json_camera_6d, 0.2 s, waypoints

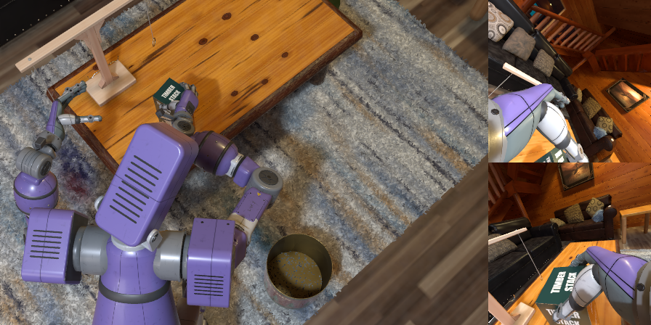R -229 -213 1877, -55 -25 80, 66 -71 23, 82, tips 15 -1 125, 21 95 126, 4 96 125, -12 96 122. L -423 -166 1594, 88 -39 27, 46 82 -34, 96, tips 15 12 123, 21 -106 124, 4 -106 125, -13 -107 122. Camera 2392, 2 -39 -92
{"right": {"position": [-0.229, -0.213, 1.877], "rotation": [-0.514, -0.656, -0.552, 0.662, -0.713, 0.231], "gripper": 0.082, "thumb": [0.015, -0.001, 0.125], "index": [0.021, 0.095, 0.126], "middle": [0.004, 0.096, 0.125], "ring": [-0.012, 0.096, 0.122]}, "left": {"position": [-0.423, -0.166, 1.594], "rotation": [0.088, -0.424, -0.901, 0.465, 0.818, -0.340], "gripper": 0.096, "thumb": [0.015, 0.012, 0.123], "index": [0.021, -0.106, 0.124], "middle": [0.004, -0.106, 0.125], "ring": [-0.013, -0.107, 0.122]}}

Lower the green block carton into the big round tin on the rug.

{"right": {"position": [-0.229, -0.219, 1.862], "rotation": [-0.512, -0.656, -0.555, 0.659, -0.714, 0.238], "gripper": 0.068, "thumb": [0.015, 0.027, 0.127], "index": [0.020, 0.078, 0.127], "middle": [0.004, 0.087, 0.125], "ring": [-0.012, 0.091, 0.123]}, "left": {"position": [-0.423, -0.166, 1.594], "rotation": [0.088, -0.424, -0.901, 0.465, 0.818, -0.340], "gripper": 0.096, "thumb": [0.015, 0.012, 0.123], "index": [0.021, -0.106, 0.124], "middle": [0.004, -0.106, 0.125], "ring": [-0.013, -0.107, 0.122]}}
